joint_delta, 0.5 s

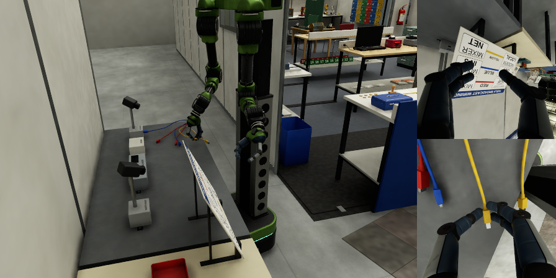R joints -48 -29 111 -34 -56 -119, 277 -74 45, 1 4 -100, -100 0 -1, 6, tips 0 -13 144, 12 8 146, -12 12 146. L joints 62 -18 119 -8 -37 -106, 346 588 230, 76 31 -57, -37 93 0, 44, tips 0 31 145, 12 -30 146, -12 -30 147. Torso joints 816. Base. Camera 1042 1612 899, -41 -81 -42, -88 47 -3

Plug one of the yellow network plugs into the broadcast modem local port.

R535515484520524455494t500511496i500490496m500492497 L500500499500500500501t500500500i500500500m500500500 B500500500
